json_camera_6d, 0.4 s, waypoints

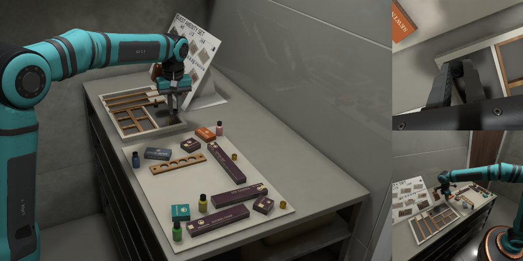R -74 -73 1347, 0 85 53, -96 15 -24, 17. Camera 744, 1 -85 -53
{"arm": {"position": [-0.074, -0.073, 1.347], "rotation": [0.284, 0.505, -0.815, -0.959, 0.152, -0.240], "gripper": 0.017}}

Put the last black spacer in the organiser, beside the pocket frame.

{"arm": {"position": [-0.092, -0.066, 1.370], "rotation": [0.419, 0.483, -0.769, -0.908, 0.218, -0.358], "gripper": 0.000}}
